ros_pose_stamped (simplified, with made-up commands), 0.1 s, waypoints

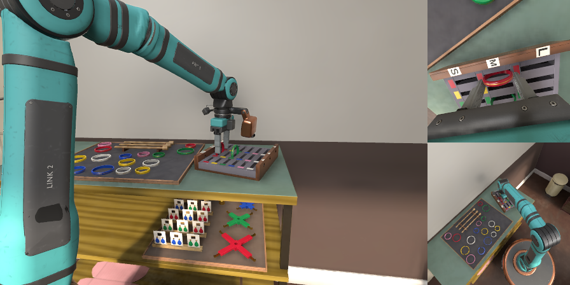R 515 -440 53, 3 4 -100, 81 -58 0, 61. Camera -341 -292 314, 95 -13 -27, -14 -99 -3
pose: {position: {x: 0.5151, y: -0.4397, z: 0.0526}, orientation: {x: -0.889, y: -0.456, z: -0.022, w: 0.010}}
gripper: {position: 0.0610}

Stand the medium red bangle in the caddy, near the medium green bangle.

pose: {position: {x: 0.5152, y: -0.4397, z: 0.0487}, orientation: {x: -0.890, y: -0.457, z: -0.001, w: -0.002}}
gripper: {position: 0.0589}
